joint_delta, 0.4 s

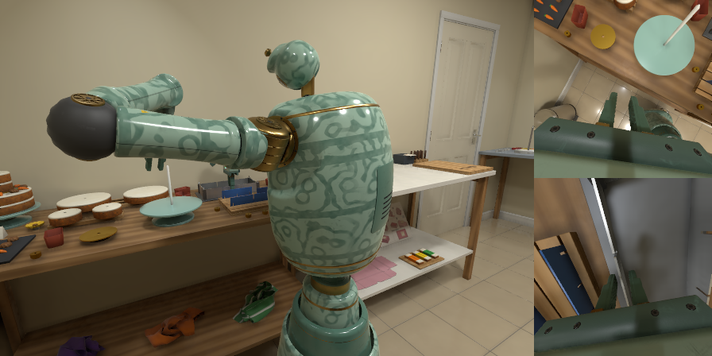R joints 88 27 -82 65 114 -107 12, 608 -205 895, -1 0 -100, 87 -50 -1, 22. L joints 125 75 -89 134 129 -112 81, 412 305 1107, 40 0 -92, -24 -97 -10, 22. Torso joints 293. Base. Camera -253 689 1222, 57 -79 -22, -82 -58 -3

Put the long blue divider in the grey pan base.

R556595477735584447670504 L500500500500499500500500 B500500500
